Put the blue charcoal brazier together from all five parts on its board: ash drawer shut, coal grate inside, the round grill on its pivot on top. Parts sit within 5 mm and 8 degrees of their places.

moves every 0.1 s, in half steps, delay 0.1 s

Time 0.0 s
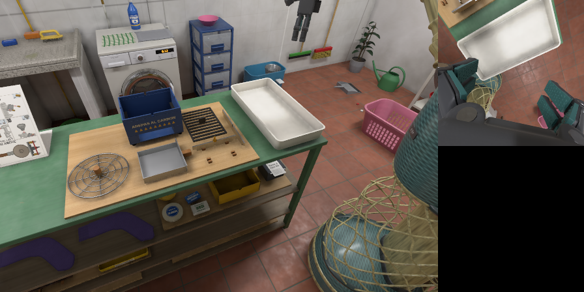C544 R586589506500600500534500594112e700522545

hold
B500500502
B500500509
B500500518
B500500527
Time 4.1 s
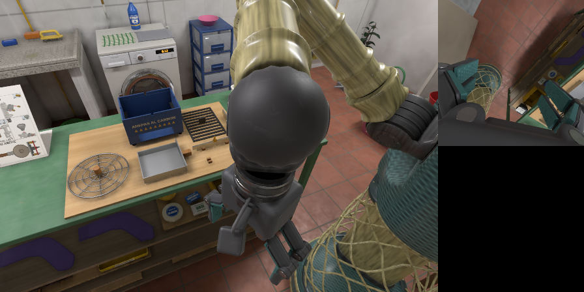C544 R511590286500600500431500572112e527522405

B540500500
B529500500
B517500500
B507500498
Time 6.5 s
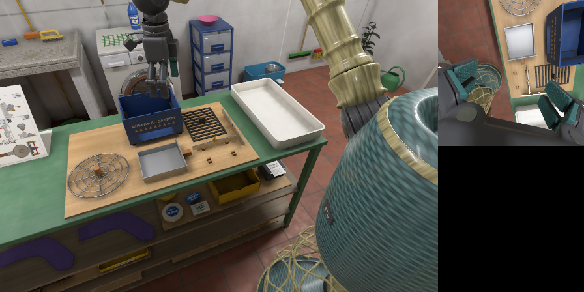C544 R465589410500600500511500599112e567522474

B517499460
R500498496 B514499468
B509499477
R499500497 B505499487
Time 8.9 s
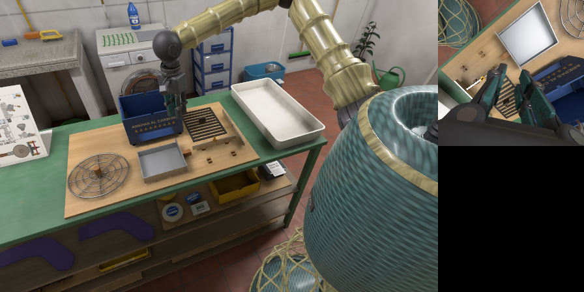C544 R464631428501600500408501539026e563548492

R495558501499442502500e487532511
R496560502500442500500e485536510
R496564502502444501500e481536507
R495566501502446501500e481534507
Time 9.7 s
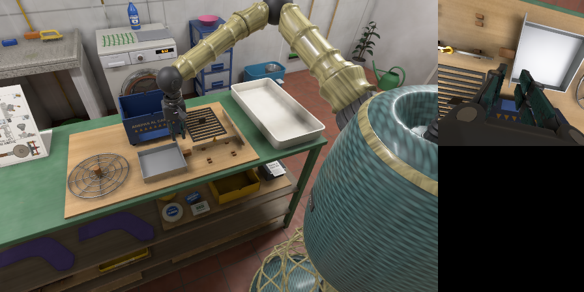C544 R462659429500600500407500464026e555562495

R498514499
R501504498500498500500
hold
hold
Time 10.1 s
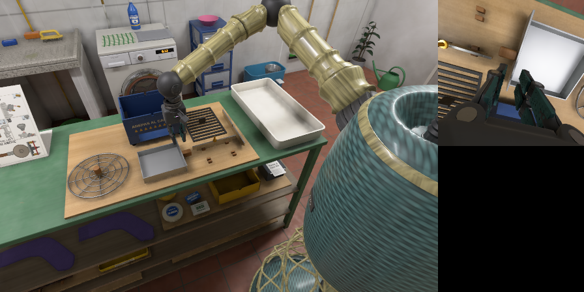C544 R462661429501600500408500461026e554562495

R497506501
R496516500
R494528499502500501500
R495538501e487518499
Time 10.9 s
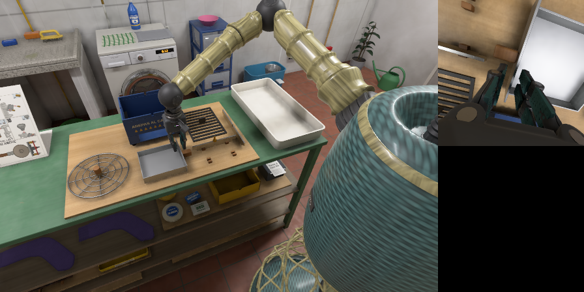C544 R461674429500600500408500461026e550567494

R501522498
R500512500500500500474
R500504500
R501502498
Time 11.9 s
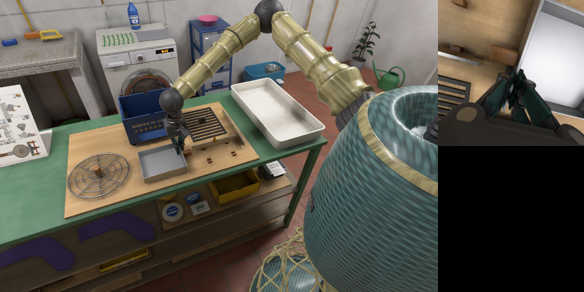C544 R461676429500600500407501463004e549567493

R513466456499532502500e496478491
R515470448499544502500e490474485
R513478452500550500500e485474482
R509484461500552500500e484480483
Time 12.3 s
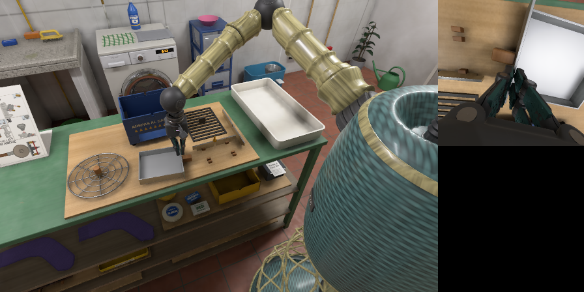C544 R464670419500600501401500490007e547562490

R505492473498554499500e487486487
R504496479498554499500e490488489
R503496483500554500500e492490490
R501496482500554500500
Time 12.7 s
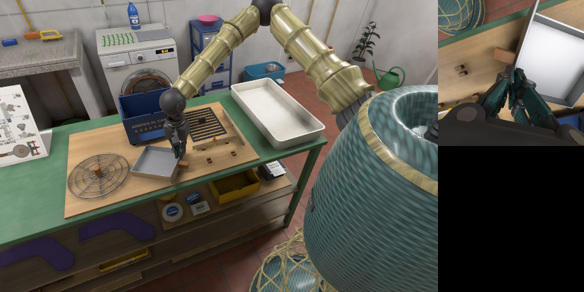C544 R465668414500600501405500530004e544559488

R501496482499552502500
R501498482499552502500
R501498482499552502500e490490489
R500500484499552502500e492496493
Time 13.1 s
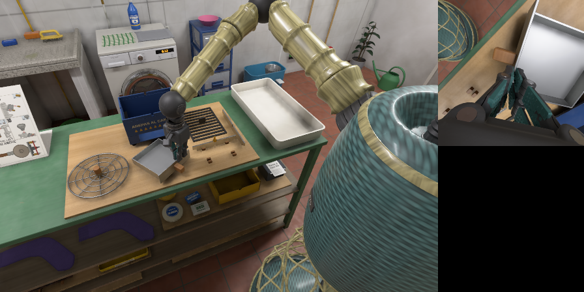C544 R465668410500600501425500566004e542556484

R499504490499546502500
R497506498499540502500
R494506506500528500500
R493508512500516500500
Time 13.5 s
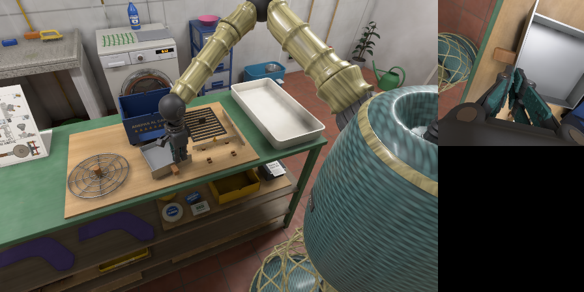C544 R465670408500600501450500586004e540555483

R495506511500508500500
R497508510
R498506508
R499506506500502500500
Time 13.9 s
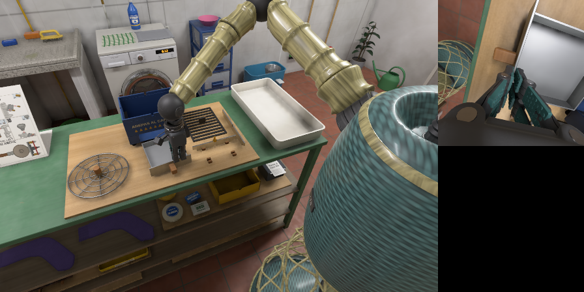C544 R464670410500600500454500589004e540555483

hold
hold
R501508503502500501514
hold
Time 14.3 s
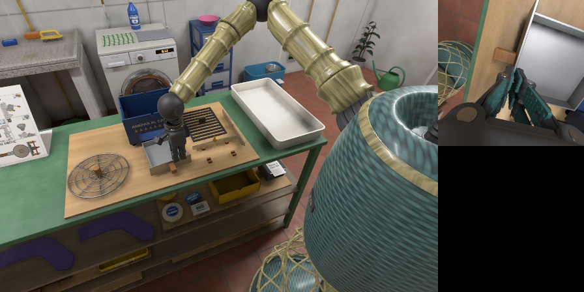C544 R464670410500600500455500589004e540555483

hold
hold
hold
R499494497
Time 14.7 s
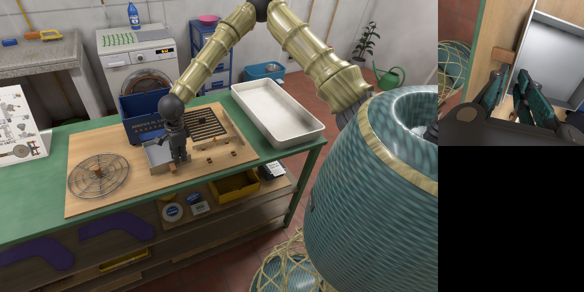C544 R464671411500600501455499589020e540555483

R498490496
R493482489e496496495
R487476478e488494488
R482476468e479490480
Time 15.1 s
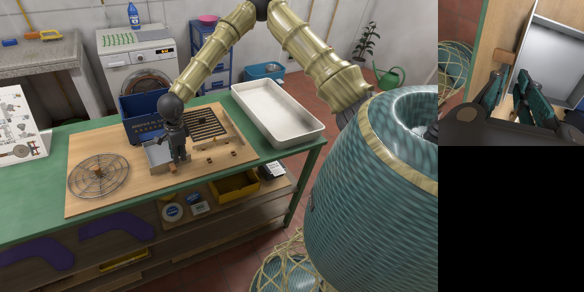C544 R463668409500600500455500589020e539554482

R478482463500498500540
R481488470500498500540
R488492481500500500540
R495496490500500500523
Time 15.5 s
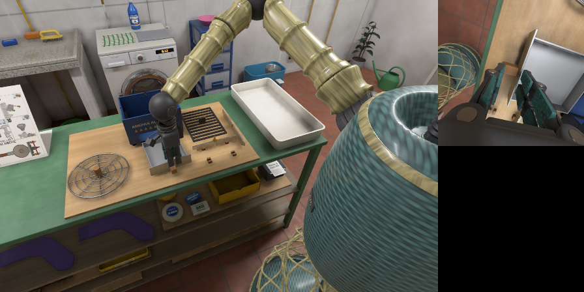C544 R459665402500600501454499589056e534552477

hold
hold
hold
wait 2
R500508500
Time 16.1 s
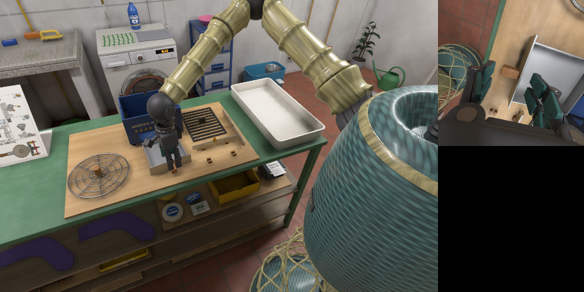C544 R458664402500600501454499589066e534552477

R502518501
R502532501e490518501
R500542500e486524501
R500544500
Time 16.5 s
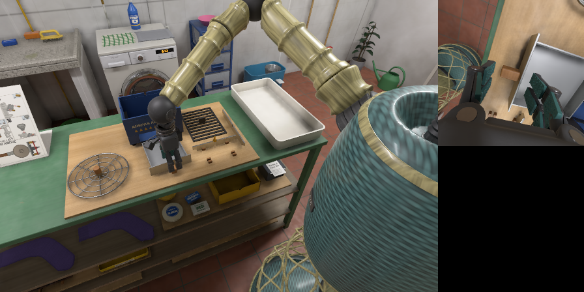C544 R458670402500600501454499589066e532555477

R500536500
R501524498500500500500
R501512498500500500460
R500506500500500500460
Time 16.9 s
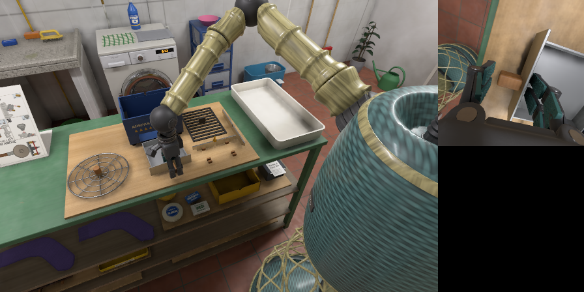C544 R458677402500600501454500589066e530557476

R500502500500500500460
R500502500500500500460
R498502499500500500490
R498502499500500500490
R498502499500500500490
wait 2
R498496499
R497488498
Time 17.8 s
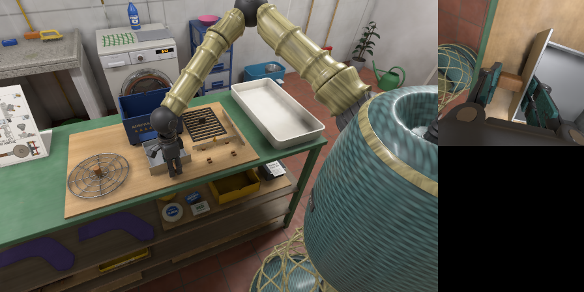C544 R458677402501600501454500589044e530557476

R495478497
R494470499502502501500e506490501
R497470498
R498480499
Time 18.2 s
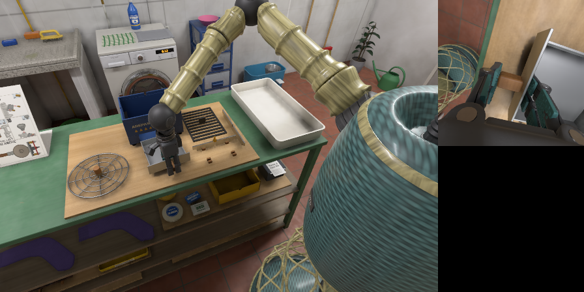C544 R457673402501600500455501589044e531556477

R498490499
hold
hold
hold
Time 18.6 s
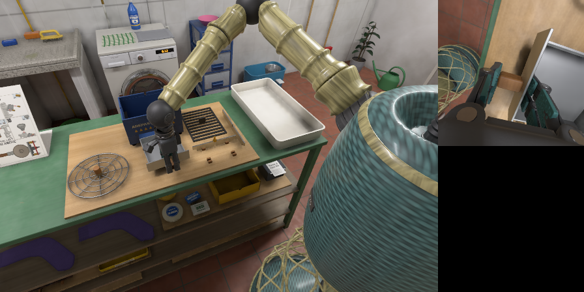C544 R457671402501600500455501589044e531555477

R499496502503500502500
R497496505
R497498510
R494498513
R495498516
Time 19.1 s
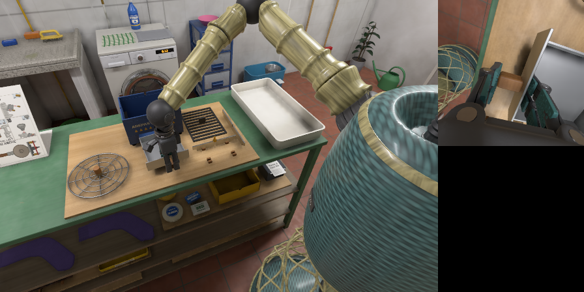C544 R456671403500600501455500589044e532555477

R496498514
R498498511503502499500
R499496506
R495496504502504501500
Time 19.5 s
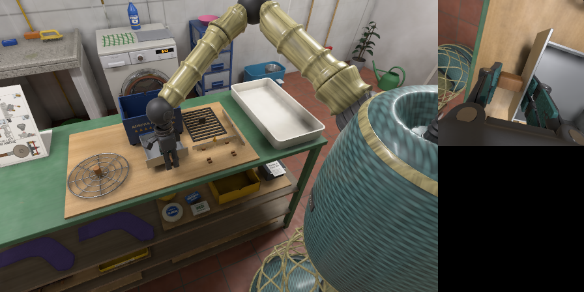C544 R456671406501600501455500590044e532555478

R489498503503508502500
R486498503502508501500
R487498502502508501500e496508500
R490498501e497508501
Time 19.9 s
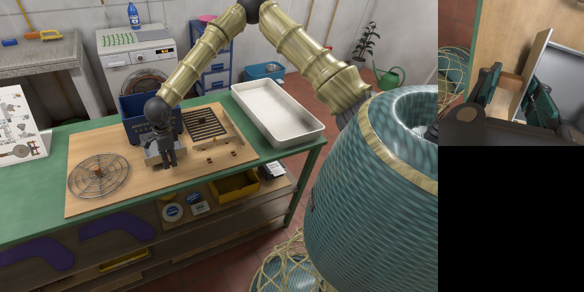C544 R453671407501600501460500592044e531556477

R495498501502502501500e497500498
R497496498502502501500e498496496
R499496497e499496497
Re499496497
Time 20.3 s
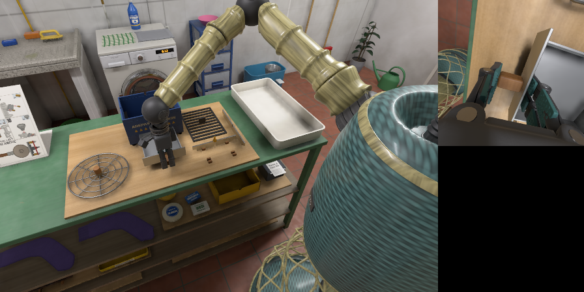C544 R452671407501600501462499592044e531557477

hold
hold
R497498505
R494498513
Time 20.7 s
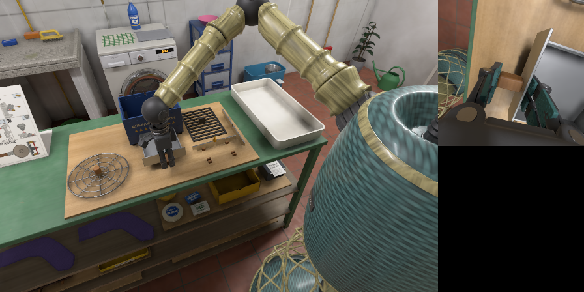C544 R452671408501600501462499592044e531557477

R489498526
R483498539
R479498550
R476498558
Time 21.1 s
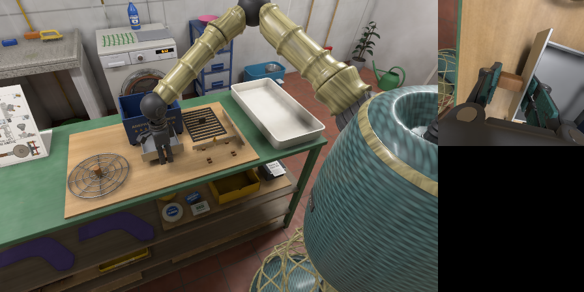C544 R448671416501600501461500592044e533558480

R475500560e512512514
R476500558e511516516
R478500552
R481500542
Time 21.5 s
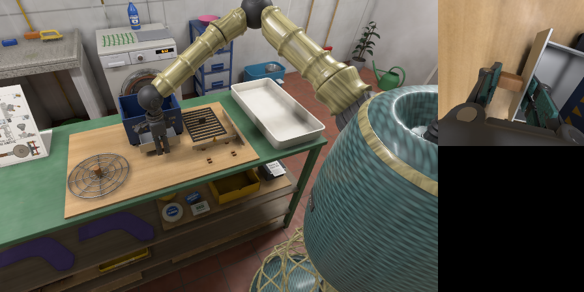C544 R443672429501600500462500592044e536561483

R489498526
R494500513502500501516
R499500506
hold
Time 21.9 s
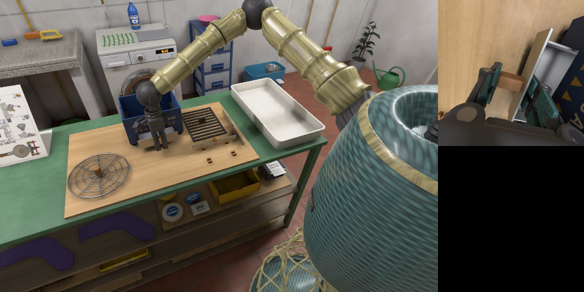C544 R441672433501600501461500592055e536562484

hold
R499496497
R499476497
R501456498e513484501
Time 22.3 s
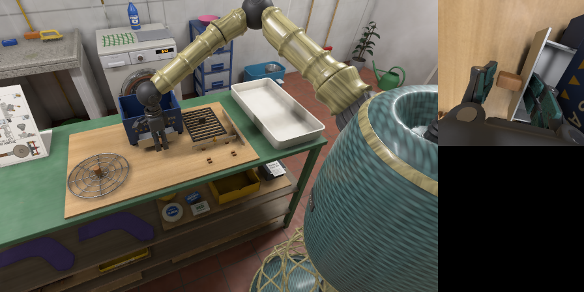C544 R441670433500600501461499592060e537560483

R503446495e515482502
R505448489e513478498
R511466467e502480492
R521486442e492482486
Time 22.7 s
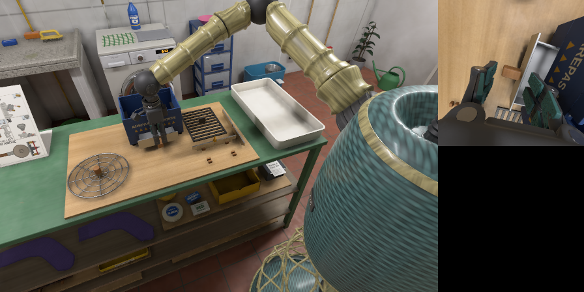C544 R442660429500600501462499592060e539556483

R527504428e484486483
R530518424e478494482
R522534448
R511542478
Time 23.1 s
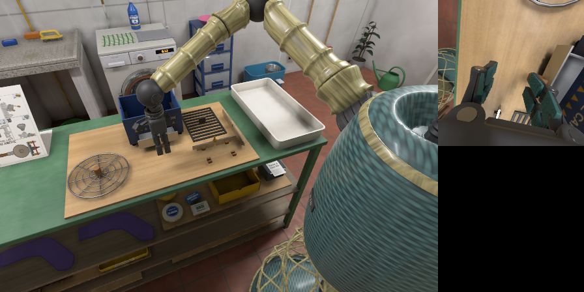C544 R448664415500600502461498592060e535554479

R497536505
R491524523
R484512537
R482504545e510518515
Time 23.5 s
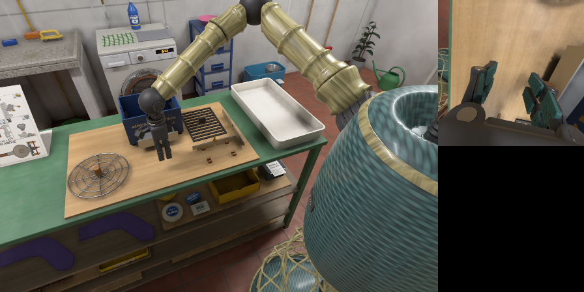C544 R446670419501600501461499592059e534557480

R484500542
R486500534
R489500522
R494498513
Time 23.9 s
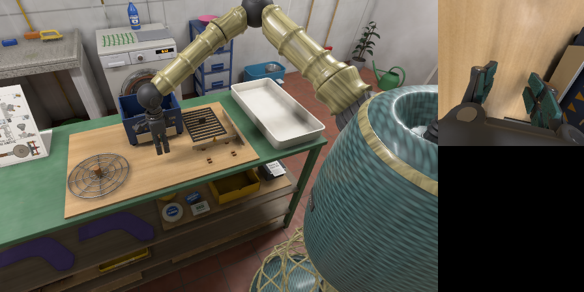C544 R443670427501600501461499592059e536559482

R499498506
hold
R499500502
hold
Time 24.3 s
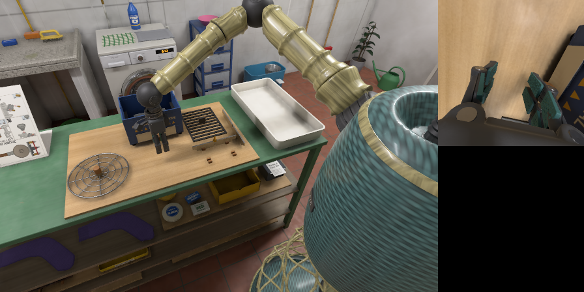C544 R443670427500600501461499592059e536560482

R502500501
R505498499
R517494499
R540488503e531496519
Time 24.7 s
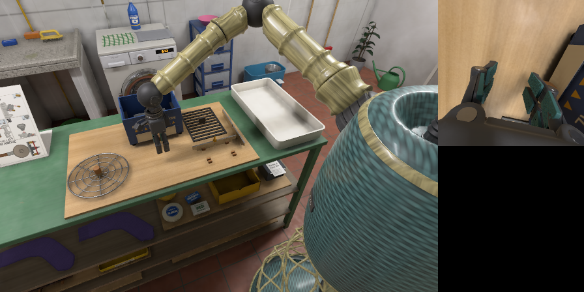C544 R444670428500600501461499592060e537559483

R563484512e555496533
R587484530e580496546
R601484545498500499464e602500555
R606484560e618512560
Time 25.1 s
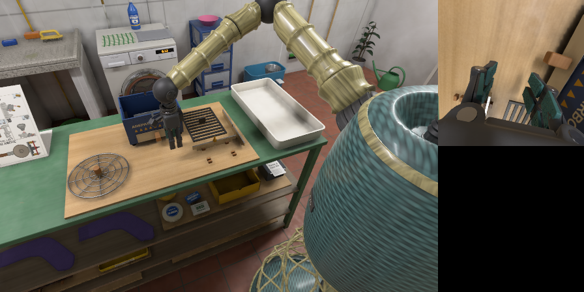C544 R462666434500600501462499592059e554558493

R601486573e626524558
R586488585e625534552
R568492595e617544546
R545498607e598548536
